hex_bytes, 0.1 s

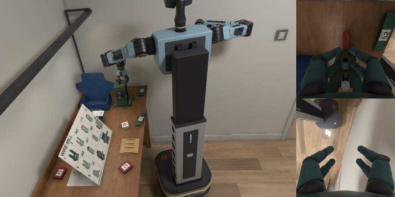R 320 755 1570, 0 100 -1, -22 0 98, 55, tips 18 -35 131, 19 36 131, -19 35 131, -19 -36 131. L -295 984 1571, -1 99 -11, 100 0 -5, 16, tips 19 16 131, 19 -16 131, -19 -18 131, -19 18 131. Base. Camera 1897, -5 59 80, 100 8 0

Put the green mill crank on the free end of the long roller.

8008008008008008008078008008008008008008008008008008008007E87FF805800800800D9B800800800800800800800800800800800800800800800
